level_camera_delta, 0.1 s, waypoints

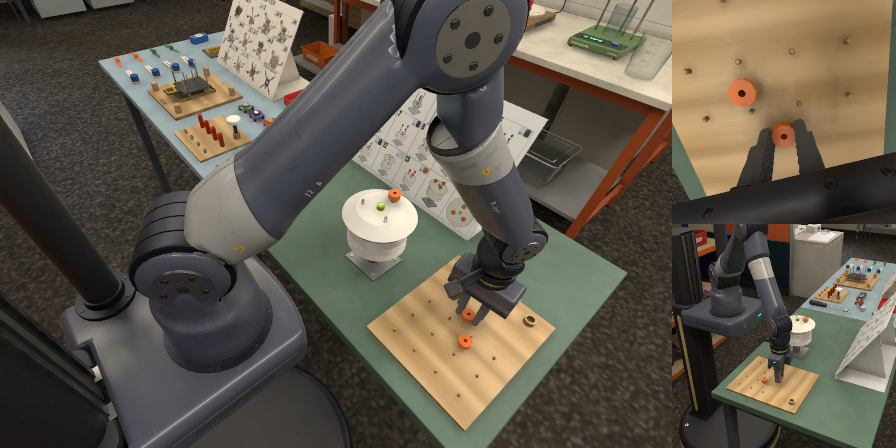R 261 612 357, -1 100 0, -72 0 69, 23. Base. Camera 644, 1 72 69, 100 -2 0

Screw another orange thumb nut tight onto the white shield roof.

R500500500500500500477 B500500500
